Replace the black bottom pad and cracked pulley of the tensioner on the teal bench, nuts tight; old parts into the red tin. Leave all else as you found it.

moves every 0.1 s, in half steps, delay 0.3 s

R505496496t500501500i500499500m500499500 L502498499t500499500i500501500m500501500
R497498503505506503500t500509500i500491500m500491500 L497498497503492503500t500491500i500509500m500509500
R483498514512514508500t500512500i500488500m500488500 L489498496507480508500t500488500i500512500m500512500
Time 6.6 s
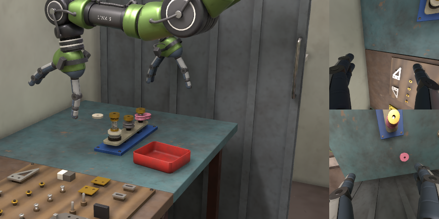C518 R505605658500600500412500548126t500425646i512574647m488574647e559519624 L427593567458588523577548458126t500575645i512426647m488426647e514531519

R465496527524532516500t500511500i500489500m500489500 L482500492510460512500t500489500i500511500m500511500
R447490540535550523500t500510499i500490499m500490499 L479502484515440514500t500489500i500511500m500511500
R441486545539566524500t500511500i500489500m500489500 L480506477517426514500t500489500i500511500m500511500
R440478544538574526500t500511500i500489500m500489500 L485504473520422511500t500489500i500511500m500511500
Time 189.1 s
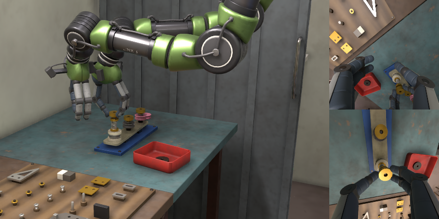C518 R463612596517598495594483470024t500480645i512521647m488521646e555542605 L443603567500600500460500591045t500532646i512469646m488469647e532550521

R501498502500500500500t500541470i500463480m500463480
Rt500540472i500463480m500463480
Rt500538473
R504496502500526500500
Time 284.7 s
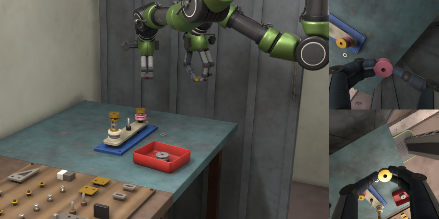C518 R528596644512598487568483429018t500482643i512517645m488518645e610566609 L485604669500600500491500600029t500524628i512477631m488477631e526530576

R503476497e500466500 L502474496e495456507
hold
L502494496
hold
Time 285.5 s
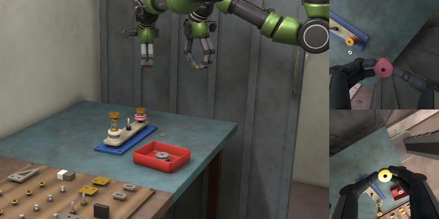C518 R528587644512598487568483429018t500482643i512517645m488518645e611555609 L485595669500600500491500600029t500524628i512477631m488477631e525518577

L493476458
L485478424
L480490393
L475506376
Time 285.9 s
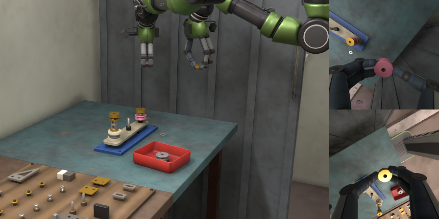C518 R529587644512598487568483429018t500482643i512517645m488518645e611555609 L485594668500600500491500600029t500524628i512477630m488477631e526519576

L476520370
L476532370
L476544373
L477556380498500501500
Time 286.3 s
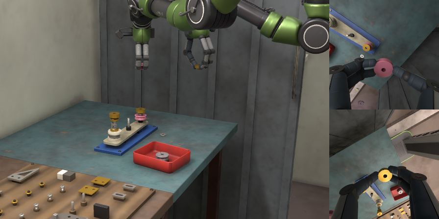C518 R528587644512598487568483429018t500482643i512517645m488518645e611555609 L481593651500600501491499600029t500524628i512477630m488477631e528533562

L477566388
L482576402
L485582418
L490584443
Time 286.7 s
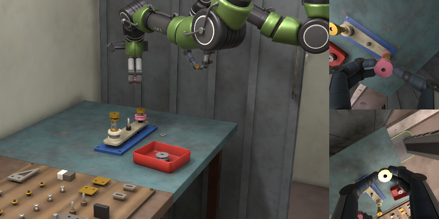C518 R528587644512598487568483429018t500482643i512517645m488518645e611555609 L476601630500600501491499600029t500524628i512477630m488477631e532543546

L494578466
L498554483
hold
L502506499
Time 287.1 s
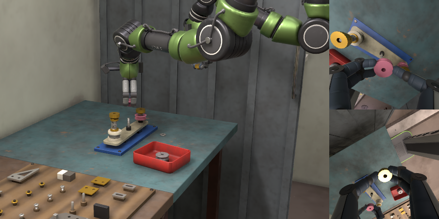C518 R528587644512598487568483429018t500482643i512517645m488518645e611555609 L473615617500600500491500600029t500524628i512477630m488477631e534547538

hold
hold
hold
hold
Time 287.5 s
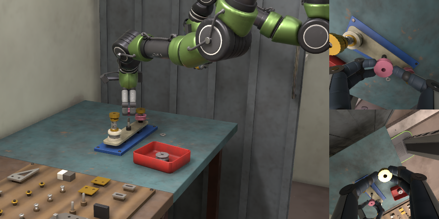C518 R528587644512598487568483429018t500482643i512517645m488518645e611555609 L473620616500600500491500600029t500524628i512477630m488477631e534547537

hold
L500498500
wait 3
L503504497
L503510497
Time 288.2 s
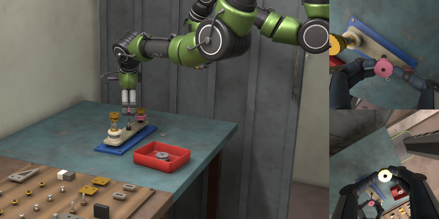C518 R528587644512598487568483429018t500482643i512517645m488518645e611555609 L473620616500600500491500600029t500524628i512477630m488477631e534547538

L503514497
L502514499
L502512499
L502512499
hold
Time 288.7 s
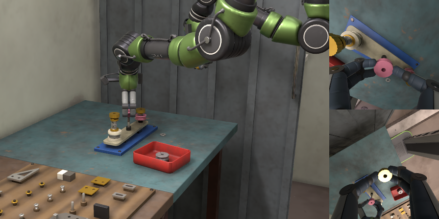C518 R528587644512598487568483429018t500482643i512517645m488518645e611555609 L473622616500600500491500600029t500524628i512477630m488477631e534547538

hold
hold
Ri500469483m500464477
hold
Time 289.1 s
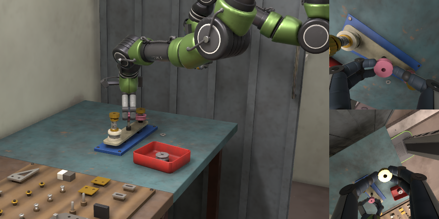C518 R528587644512598487568483429018t500482643i512517645m488518645e611555609 L473624616500600500491500600029t500524628i512477630m488477631e533547538

hold
L502514499
Rt500539476m500465479 L502530499
L502534499
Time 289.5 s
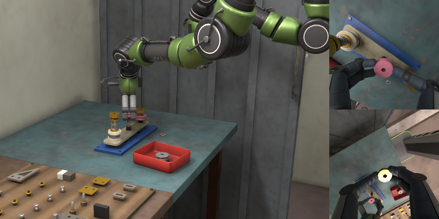C518 R528587644512598487568483429018t500482644i512517645m488517645e611555609 L473624616500600500491500600029t500524628i512477630m488477631e533547538

L502528499t500496500i500505498m500505498
L502516499500500500500t500499500i500502499m500502499
Lt500501500i500499500m500499500
L502502499t500502499i500497500m500497500
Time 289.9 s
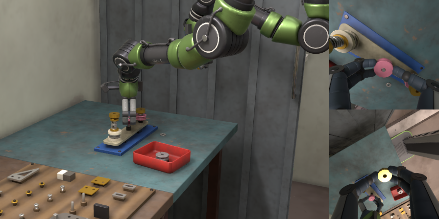C518 R528587644512598487568483429018t500481644i512516644m488517644e611555609 L473628616500600500491500600029t500524628i512477630m488477631e532546539

Lt500503499i500496500m500496500
Lt500504500i500495500m500495500
Lt500504500i500495500m500495500
Lt500503501
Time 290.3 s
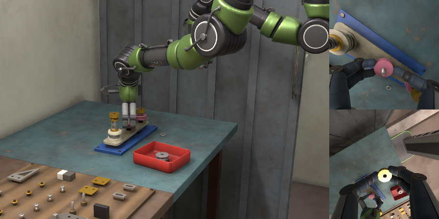C518 R528587644512598487568483429018t500481644i512516644m488517644e611555609 L473631616500600500491500600033t500526629i512476631m488475631e531546540

hold
hold
L503468497
L504440499
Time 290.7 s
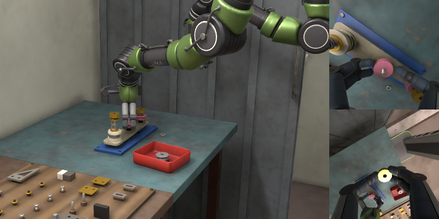C518 R528587644512598487568483429018t500481644i512516644m488517644e611555609 L473631616500600500491500600043t500530629i512470631m488470631e531546540

L518428503
L539438511t500496500i500504500m500504500
L575468523t500488500i500512500m500512500
L604496535t500491500i500509500m500509500
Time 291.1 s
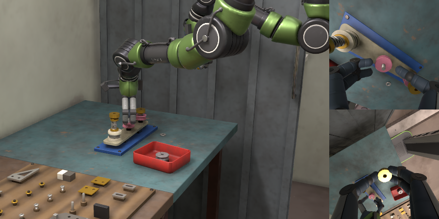C518 R528587644512598487568483429018t500481644i512516644m488517644e611555609 L473625616500600500491500600044t500531629i512470631m488470631e533547539

R502498499 L618532539t500497499i500502499m500502499
L609556538t500497500i500503500m500503500
L583574526t500498499i500502499m500502499
L553578515t500495498i500504499m500504499
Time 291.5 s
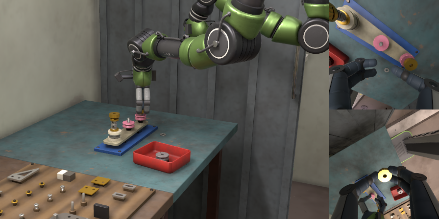C518 R528587644512598487568483429018t500481644i512516644m488517644e611555609 L486620621500600500491500600026t500522630i512479631m488479631e539549536

L526556506t500499500i500500501m500501500
L511528501t500498500i500501500m500501500
Lt500500502i500502501m500502501
Lt500499500i500502500m500501500
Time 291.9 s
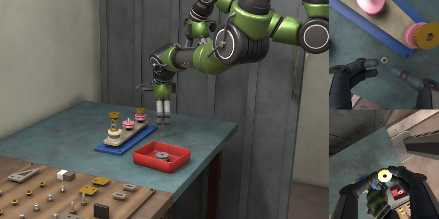C518 R529586644512598487568483429018t500481644i512516644m488517644e611555609 L499632625500600499491501600021t500519628i512481630m488481630e544550537

Lt500500501m500501500
hold
L502508499
L499526498
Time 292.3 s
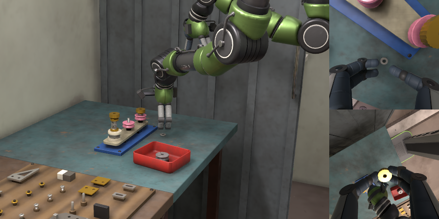C518 R528586644512598487568483429018t500481644i512516644m488517644e611555609 L500635625500600500491500600019t500518629i512482631m488482630e544550538

Ri500469484m500466480 L499538498
L499538498
L502526499
hold
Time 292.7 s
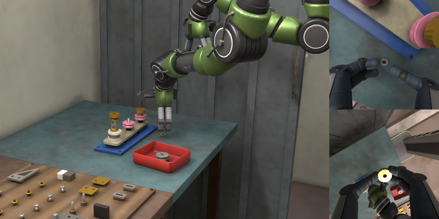C518 R528586644512598487568483429018t500481644i512516644m488517644e611555609 L500637625500600500491500600019t500518630i512482631m488482630e543549539

hold
hold
Lt500495500i500505500m500505500
hold
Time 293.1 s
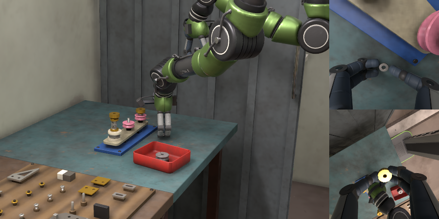C518 R528586644512598487568483429018t500482644i512516645m488517644e611555609 L500641626500600500491500600019t500518629i512482631m488482630e542548541

Lt500495500i500505500
Lt500495500i500505500m500505500
Lt500495500i500505500m500505500
Lt500499500i500501500m500501500
Lt500498498i500502498m500502498
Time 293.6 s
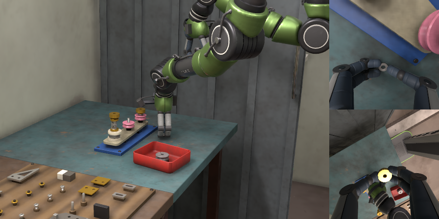C518 R528586644512598487568483429018t500482644i512516645m488517644e611555609 L500641626500600500491500600010t500513629i512487631m488486630e542548541

Lt500498497i500503497
Lt500495498i500505498m500504498
Lt500495498i500505498
Lm500505498
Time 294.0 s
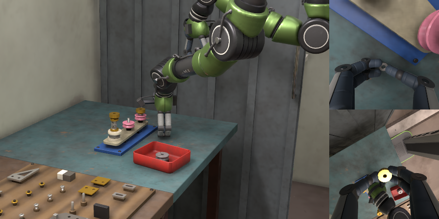C518 R529586644512598487568483429018t500482644i512516645m488517644e611555609 L500641625500600500491500600006t500511628i512488631m488488631e542548541

Lt500494497i500506497m500506497
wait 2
L499470498
L493440495
L477410491
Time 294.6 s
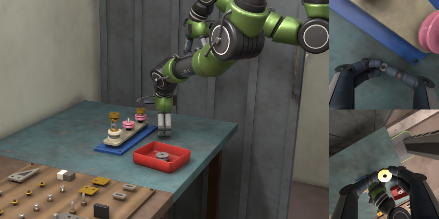C518 R528586644512598487568483429018t500482644i512516645m488517644e611555609 L500641625500600500491500600006t500511628i512488631m488487631e542548541

L459400483
L433404474
L410416466
L397440462
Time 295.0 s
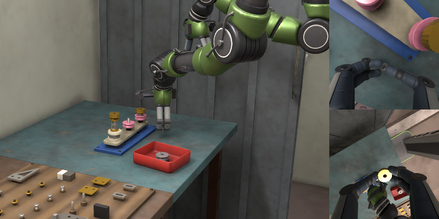C518 R528587644512598487568483429018t500482644i512516645m488517644e611555609 L499634625500600500491500600006t500511629i512488631m488488631e543550538

L395466461
L417498468
L445520476
L474522485
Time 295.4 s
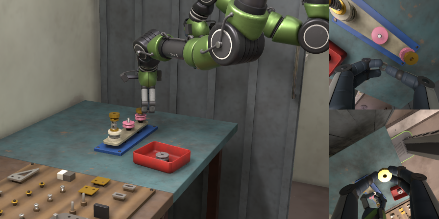C518 R529586644512598487568483429018t500482644i512516645m488517644e611555609 L485619620500600500491500600006t500511629i512488631m488488631e540549536

Rt500539475m500466481
hold
L502500499
hold
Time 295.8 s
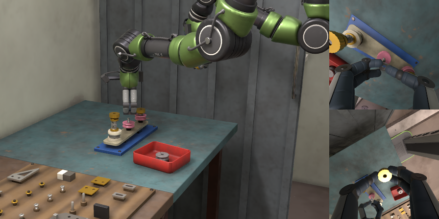C518 R528586644512598487568483429018t500482644i512516645m488517644e611555609 L473620616500600500491500600006t500511629i512488631m488488631e534547537

hold
L500504500
L500508500
L501512502
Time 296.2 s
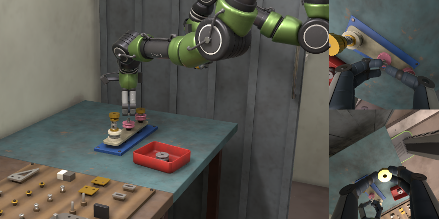C518 R529586644512598487568483429018t500482644i512516645m488517645e611555609 L473621616500600500491500600006t500511629i512488631m488488631e534547538

L503512500
L502512499
L502512499
L502508499
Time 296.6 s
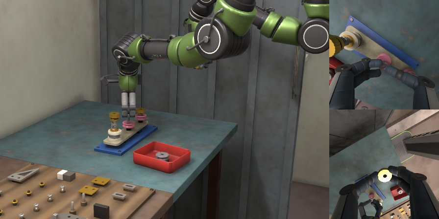C518 R528586644512598487568483429018t500482644i512516645m488517645e611555609 L473623616500600500491500600006t500511629i512488631m488488631e533547538

L502504499
hold
hold
hold
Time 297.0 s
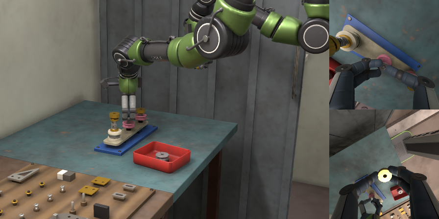C518 R528586644512598487568483429018t500482644i512516645m488517645e611555609 L473625616500600500491500600006t500511629i512488631m488488631e533547539

L502508499
L502518499t500495497i500504498m500504498
L502518499t500498499i500501499m500502499
Lt500501500i500499500m500499500
Lt500503500i500498500m500498500
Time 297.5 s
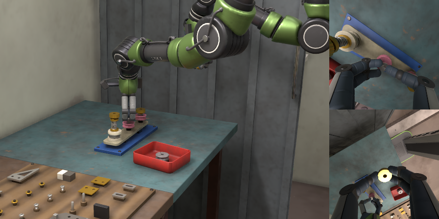C518 R528586644512598487568483429018t500482644i512516645m488517645e611555609 L473626616500600500491500600006t500511629i512489631m488488631e533547539

L502502499t500504501i500496500m500496500
Lt500505501i500495500m500495500
Lt500508501i500494500m500495500
Lt500509501
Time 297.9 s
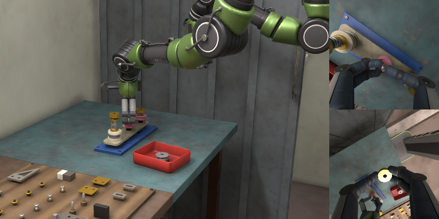C518 R528586644512598487568483429018t500482644i512516645m488517645e611555609 L473627616500600500491500600008t500512628i512487631m488486631e532546539

Lt500508501
Lt500504500
Lt500499500
hold
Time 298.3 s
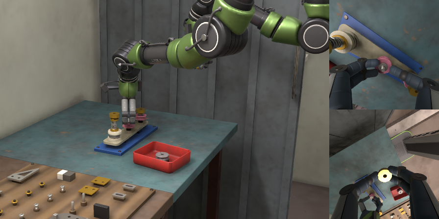C518 R528586644512598487568483429018t500482644i512516645m488517645e611555609 L473628616500600500491500600022t500521629i512481631m488481631e532546539

hold
Lt500499500
Lt500499500
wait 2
R485488489500496500500 L500470497
R465478480500494500500 L500442494
R433480465500488500500 L494420484500498500500
R409492452500482500500t500540474m500467482 L487416466500496500500
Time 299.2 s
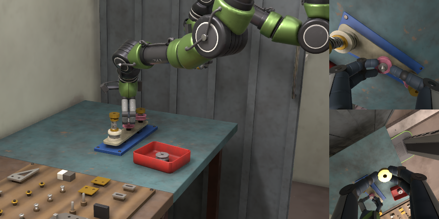C518 R528586644512598487568483429018t500482644i512516645m488517645e611555609 L473627616500600500491500600022t500520629i512481631m488481631e532546539

R392508442500478500500 L475418443500492500500
R387520439500478500500 L464422421500488500500t500504500i500496500m500496500
R387530439500480500500 L455430399499486498500t500512500i500488500m500488500
R388538440500480500500 L451440387500484500500
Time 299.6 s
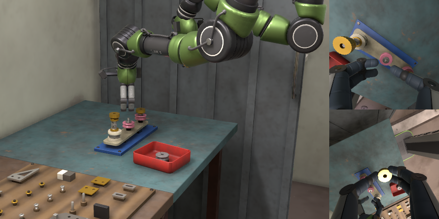C518 R517584638513598488573482434018t500482644i512517645m488517645e603555612 L471615613500600500490500599022t500520629i512481631m488481631e534548536

R392546442500480503500 L447454380500484500500
R397554444500480503500 L446464378500484500500
R403564449500480503500 L444478377499482498500
R410572453498482501500 L445490381499482498500
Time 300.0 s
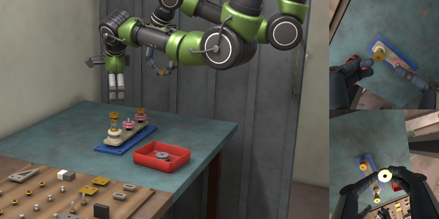C518 R497590628515598490581482444018t500482644i512517645m488517645e588554614 L463603597500600501481499598043t500531630i512471631m488471631e536550529

R424580460498484501500 L455510399497486500500
R440584470500488503500 L467520425498490501500
R461586479500492503500 L484520456
R478580490
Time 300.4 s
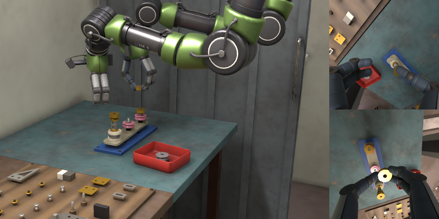C518 R480601620516598492587482454018t500482644i512517645m488517645e574550613 L453600576501600501471499596046t500532630i512469631m488469631e536551522

R492554497
R500528500
hold
hold
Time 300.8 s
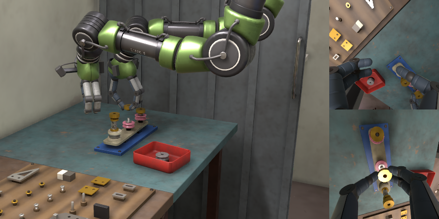C518 R472615616517598492589482458018t500482644i512517645m488517645e566547612 L450603568500600501468500595046t500532630i512469631m488469631e536552520

hold
hold
R503502500
R504506502
R504510502
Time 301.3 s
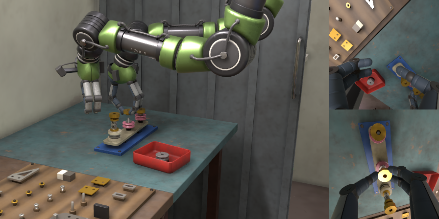C518 R472618616516598492589482458018t500482644i512517645m488517645e565547612 L450603569500600500468500595046t500532630i512469631m488469631e536552520

R504512502
R503516500
R503518500
hold
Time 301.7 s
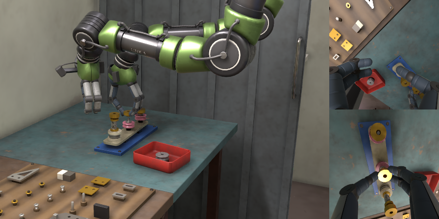C518 R473619616516598492589482458018t500482644i512517645m488517645e565547612 L450603569500600500468500595046t500532630i512469631m488469631e536552520

R503506500
hold
hold
R506502500500550500500
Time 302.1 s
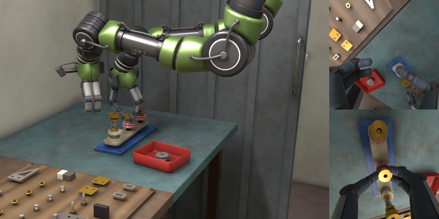C518 R472622616516598492589483458018t500483643i512517645m488518645e565547612 L450603569500600500468500595046t500532630i512469631m488469631e536552520

R507502502500600500500
R508502503500638500500
R510502502500648500500
R510502502500652500500
R510502499502654499500
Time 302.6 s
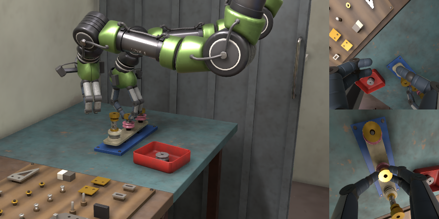C518 R473622617512598488570483431018t500483643i512517645m488518645e563546611 L450603569500600500468500595046t500532630i512469631m488469631e536552520

R510502499500654497500
R509502498500654497500
R509502498499654498500
R507502496499654498500t500538476i500468483m500465481
